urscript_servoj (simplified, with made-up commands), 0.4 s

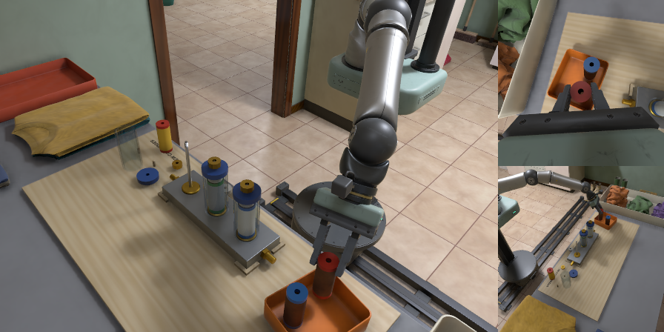R joints -33 70 -4 40 -10 37 23, 778 411 133, 55 15 -82, 27 -96 0, 36. Torso joints 580. Base. Camera 1173 619 688, -54 -56 -63, -73 69 1
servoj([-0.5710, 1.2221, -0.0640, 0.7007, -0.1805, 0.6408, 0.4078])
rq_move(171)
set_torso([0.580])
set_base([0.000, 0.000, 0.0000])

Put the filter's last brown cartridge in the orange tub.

servoj([-0.5738, 1.2738, -0.0722, 0.6931, -0.1825, 0.5969, 0.4212])
rq_move(193)
set_base([0.000, 0.000, -0.0001])
